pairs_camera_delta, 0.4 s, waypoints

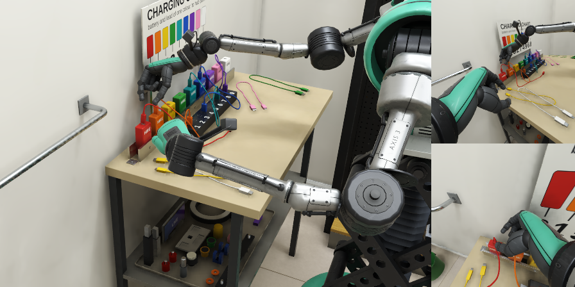R -180 -123 1384, -33 94 -8, -91 -29 30, 14, tips 15 26 125, 15 67 125, 7 44 74, -9 40 66, -22 39 59. L -64 10 1148, 16 39 91, 52 75 -41, 14, tips 15 -27 125, 15 -68 126, 7 -43 74, -10 -41 66, -21 -39 60. Base. Camera 744, 4 -87 -50

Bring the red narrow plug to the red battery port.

R: position x=-2 y=+6 z=+0 rotation rx=+0.0 ry=+0.0 rz=+0.1 grip=+1 thumb thumb_x=+0 thumb_y=+1 thumb_z=+0 index index_x=-1 index_y=+1 index_z=+1 middle middle_x=+0 middle_y=+0 middle_z=-1 ring ring_x=+0 ring_y=+0 ring_z=+0 little little_x=+0 little_y=+0 little_z=-1 | L: position x=+0 y=+0 z=+0 grip=-1 thumb thumb_x=+0 thumb_y=+0 thumb_z=+0 index index_x=+0 index_y=+0 index_z=+0 middle middle_x=+0 middle_y=+0 middle_z=+0 little little_x=+0 little_y=+0 little_z=+0 | base forward=+0 left=+0 turn_left=+0.0
